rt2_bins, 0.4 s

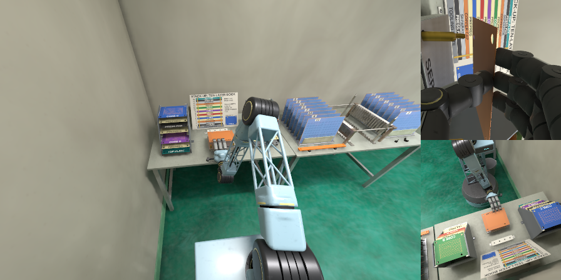R 808 50 110, 99 1 11, -11 -1 99, 0, tips 0 -8 174, 30 9 178, 0 9 177, -30 9 177. Base. Head -6 43. Camera 23 194 876, 73 -8 -68, -11 -99 0

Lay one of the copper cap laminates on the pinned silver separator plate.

0 129 128 127 128 128 128 255 128 127 129 128 128 128 128 128 128 128 128 128 128 128 128 128 128
